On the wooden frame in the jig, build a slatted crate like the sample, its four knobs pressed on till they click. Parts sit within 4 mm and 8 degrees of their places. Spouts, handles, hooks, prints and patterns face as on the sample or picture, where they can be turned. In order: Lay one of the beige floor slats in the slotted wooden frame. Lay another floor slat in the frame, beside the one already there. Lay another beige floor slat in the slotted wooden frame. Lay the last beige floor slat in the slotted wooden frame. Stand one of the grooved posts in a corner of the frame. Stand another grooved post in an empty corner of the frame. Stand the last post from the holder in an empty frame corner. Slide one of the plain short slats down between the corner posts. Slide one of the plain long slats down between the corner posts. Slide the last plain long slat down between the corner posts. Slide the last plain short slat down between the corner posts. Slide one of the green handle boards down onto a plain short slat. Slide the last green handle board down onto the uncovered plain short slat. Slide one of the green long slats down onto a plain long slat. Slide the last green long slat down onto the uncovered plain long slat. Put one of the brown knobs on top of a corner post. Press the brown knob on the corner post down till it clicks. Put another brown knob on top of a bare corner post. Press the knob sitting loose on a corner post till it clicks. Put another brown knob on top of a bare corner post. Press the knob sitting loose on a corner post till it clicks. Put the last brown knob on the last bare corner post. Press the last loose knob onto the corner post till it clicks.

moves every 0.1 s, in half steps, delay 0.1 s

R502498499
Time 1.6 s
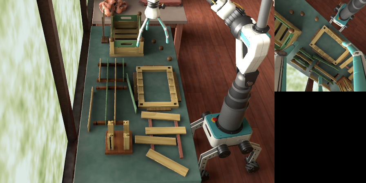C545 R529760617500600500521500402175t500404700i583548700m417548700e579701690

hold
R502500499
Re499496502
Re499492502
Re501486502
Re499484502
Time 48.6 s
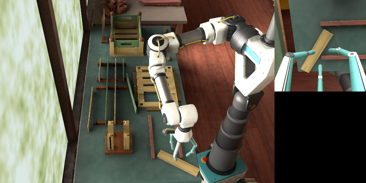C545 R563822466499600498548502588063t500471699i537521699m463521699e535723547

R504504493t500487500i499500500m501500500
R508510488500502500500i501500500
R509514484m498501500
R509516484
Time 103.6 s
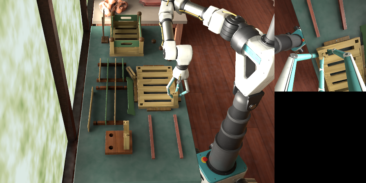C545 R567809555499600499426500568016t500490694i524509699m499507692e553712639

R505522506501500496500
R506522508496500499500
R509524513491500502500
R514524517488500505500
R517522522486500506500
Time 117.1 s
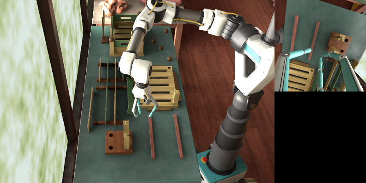C545 R512790498502600502401501515031t500455699i509505699m491506700e531698578

R416512404497472503500
R432516421499476504500
R453520446499482502500
R470518466
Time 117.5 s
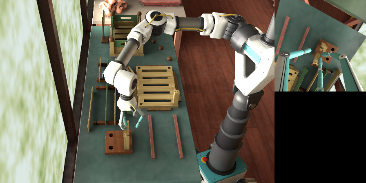C545 R498793482501600501400501498031t500456699i509505699m491506700e531704561

R486514485499494502500
R495506494
hold
hold
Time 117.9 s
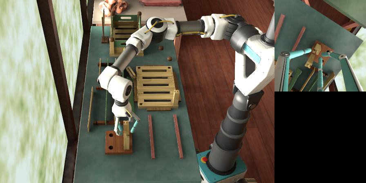C545 R495795479501600501400501495031t500455699i509505699m491506700e532706558

hold
R502504499
R502512499
R502528499
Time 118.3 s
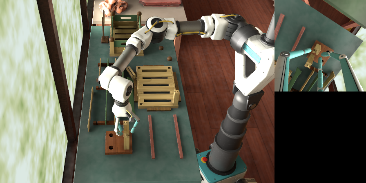C545 R495796479500600501400500495031t500455699i509505699m491506700e532706558

R504540499e502518494
R504548499499500502500
R504546499
R506538500
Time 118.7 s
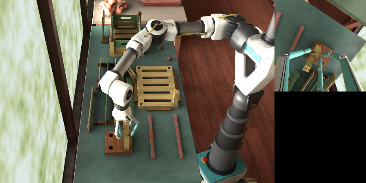C545 R495802479500600501400500495031t500455699i509505699m491506700e532708558

R508524500
hold
hold
hold
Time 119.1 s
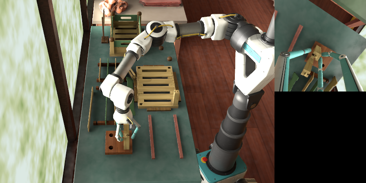C545 R496807479500600501400500495031t500455699i509505699m491506700e532711557

R502498499
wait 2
Rt500503501
Rt500501501
Rt500502501
Rt500503501
Rt500503500
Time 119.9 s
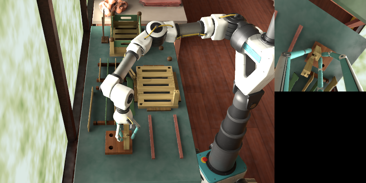C545 R496807479500600501400500495030t500457700i509505699m491506700e532711557

Rt500504500
Rt500504500
hold
Rt500503500
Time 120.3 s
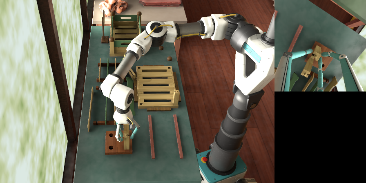C545 R496807479500600501400500495027t500463701i509505699m491506700e532711557

Rt500504500
hold
Rt500503500
Rt500503500
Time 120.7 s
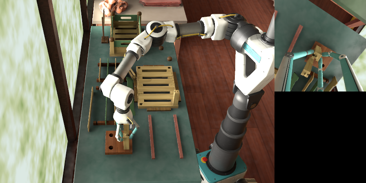C545 R496807479500600501400500495023t500467701i509505699m491506700e532711557

Rt500503500
Rt500508500
Rt500508500
hold
Ri500497500m500497499
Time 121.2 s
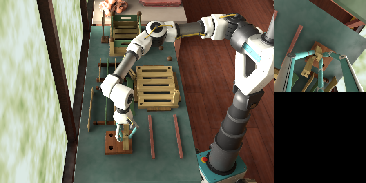C545 R496807479500600501400500495022t500471702i509507700m491507700e532711557

Ri500495500m499496499
Ri500494499m499494498
Ri500493499m499493499
hold
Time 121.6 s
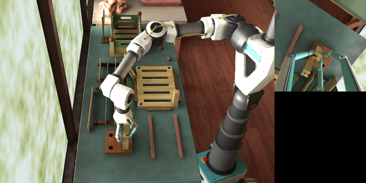C545 R496807479500600501400500495022t500470702i509505700m490505699e532711557

R502496499i500500499m501500501
R502488499i500501500m502502501
R501476498502500501500
R503458497i500498500m502499500
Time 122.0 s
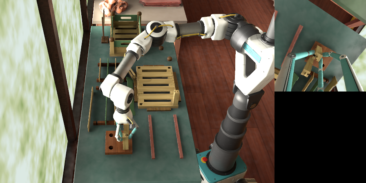C545 R496806479500600501400500495023t500472702i510508700m491508700e532710557

R502444499i500496499m501496499
R504418501i499493498m501493498
R504396507
R506372521
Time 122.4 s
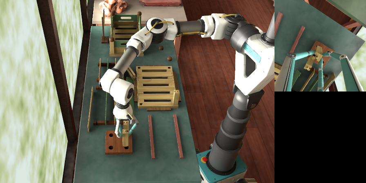C545 R495794479499600501400499495021t500470702i510505699m492506699e532704559

R513362535
R521370563i499500501m498500500
R528392590i498501501m497500500
R532434616i498500502e505458623
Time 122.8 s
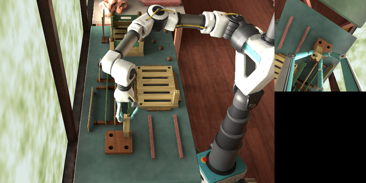C545 R498773488499600501400499495022t500471702i509507700m490507700e532693570

R537474634m498498500e509476636
R538514639i500495499m500496500e513498638
R539540637501502498500i501493497m501494500e518514637
R538560632
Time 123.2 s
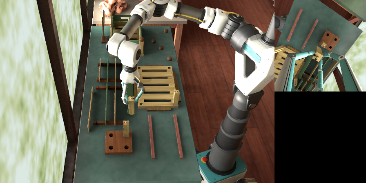C545 R503772511499600501400499495022t500471702i508507700m489506700e534690594

R536568630
R537574628
R536576625
R535576619
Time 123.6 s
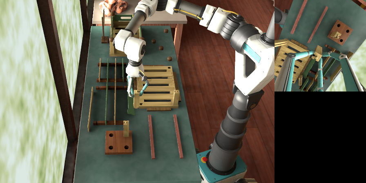C545 R508783530499600501400499496022t500470702i509505699m490505700e538694610

R533574608
R529568590e540530577
R523560570
R515548546
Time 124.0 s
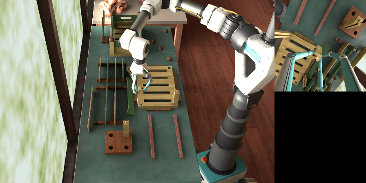C545 R513795548499600501400500496022t500470702i509505699m490505700e545701626

R511536526
R507520512
R503508503
hold
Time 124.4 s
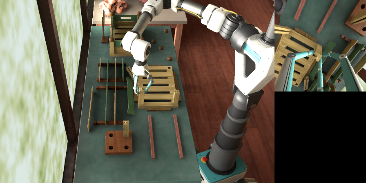C545 R515802553500600501400500495022t500470702i509505699m490505700e547703631

R502498499
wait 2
Rt500523496i500500501m501501499
Rt500524495m502501498
Ri500499501
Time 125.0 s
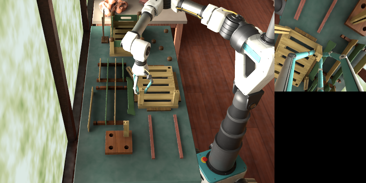C545 R515802553500600501400500495022t500478702i510511701m491511700e547703631

Ri500490499m502491497
Ri499483497m501483497
Ri498477495m501477497
Ri495475493m503476497
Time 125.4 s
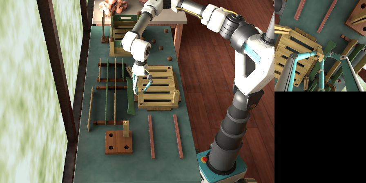C545 R515802553500600501400500495021t500478701i510510701m491510699e547703631

hold
Ri499502500m500502501
Ri498506500m499505500
Ri497508500m498507500
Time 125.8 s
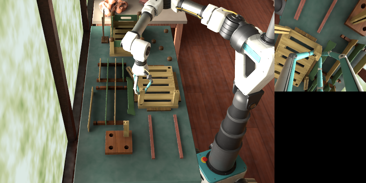C545 R515802553500600501400500495019t500480701i510509700m491509700e547703631

Rm498500499
Ri498492499m499492498
Ri500483499m499483498
R504498499
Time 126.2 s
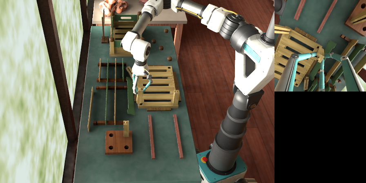C545 R515802553500600501400500495019t500482701i509512700m490511699e547703631

R511498499502498499500
R515498500i501493499m502494501
R515496498502496499500i502492498m503492501
R513496500501498498500i503489497m503490500
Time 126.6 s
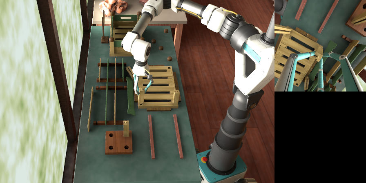C545 R516802553500600502400500495018t500479701i509508700m490508700e547703631

Ri502486496m503487498
R508498500i501485496m502484496
Ri499485496m499483494
hold
